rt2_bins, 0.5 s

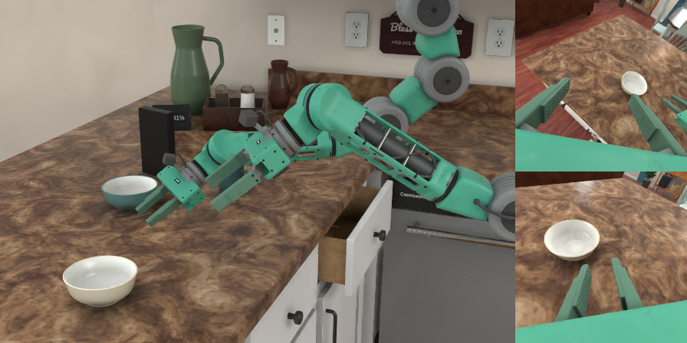R 646 -279 128, 82 20 -53, 42 -85 33, 34. L 537 74 319, 80 -8 -60, -10 -100 0, 104. Base. Camera 755 1277 798, -22 -91 -34, -97 24 -1

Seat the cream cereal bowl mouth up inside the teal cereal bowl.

0 128 128 128 128 128 128 171 128 128 128 128 128 128 0 124 116 173
